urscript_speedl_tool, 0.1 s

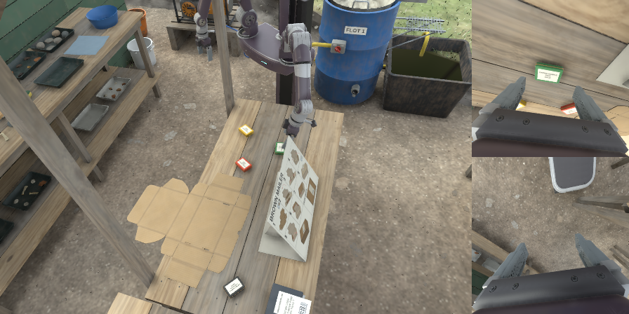R -278 1123 1773, -3 100 -2, 61 0 -79, 94. L 148 1196 1112, -30 95 6, -18 0 -98, 94. Base. Camera 1288, -6 76 65, 100 8 0

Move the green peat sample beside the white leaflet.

speedl(in_tool([0.000, 0.000, 0.000, 0.00, 0.00, 0.00]), a=5) # right
rq_move(0) # right
speedl(in_tool([-0.008, -0.014, 0.121, 0.00, 0.00, 0.00]), a=5) # left
rq_move(0) # left
set_base([0.000, 0.000, 0.00])
